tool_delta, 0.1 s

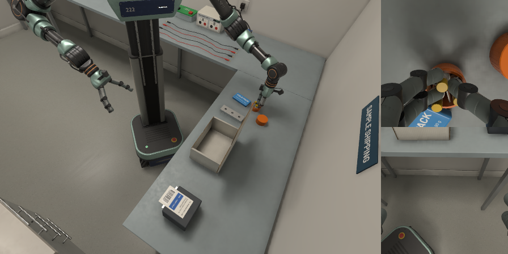R -273 692 647, 67 67 -32, -44 0 -90, 126, tips 0 -75 146, 12 74 147, -12 74 147. L 470 835 797, 0 100 0, -32 0 -95, 3, tips 0 11 146, 12 -9 147, -12 -8 147. Base. Camera 882, 6 81 59, 100 -7 0

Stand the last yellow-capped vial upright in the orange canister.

R500500500500500500500 L500500500500500500498t500498500i500502499m500501500
